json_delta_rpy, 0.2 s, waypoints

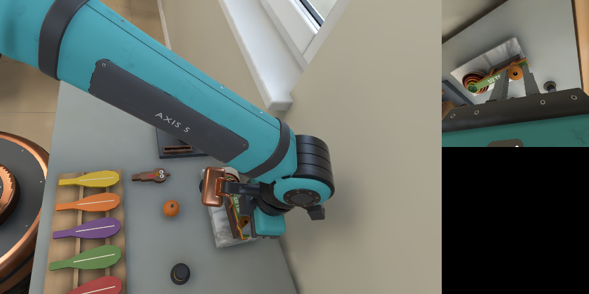R 791 -216 836, 1 -1 -100, -11 -99 0, 27. Camera 577 -365 1322, 29 55 -78, 96 -12 27

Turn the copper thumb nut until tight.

{"arm": {"position": {"x": -0.2, "y": 0.0, "z": 0.5}, "rotation": {"roll": 0.6, "pitch": 0.0, "yaw": 0.0}, "grip": 0.35}}
